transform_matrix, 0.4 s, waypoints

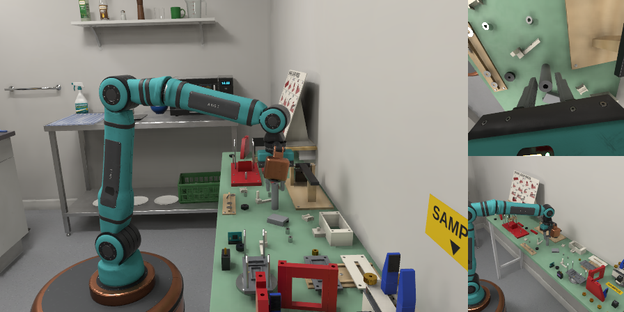R 688 -82 76, 0 0 -100, 98 18 0, 36. Camera 761 -1204 490, -17 95 -26, 98 17 -3
matrix: -0.175 0.985 -0.001 0.688 0.985 0.175 -0.003 -0.082 -0.003 -0.001 -1.000 0.076; gripper: 0.036

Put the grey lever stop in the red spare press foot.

matrix: -0.175 0.985 0.001 0.687 0.985 0.175 -0.003 -0.082 -0.004 0.001 -1.000 0.072
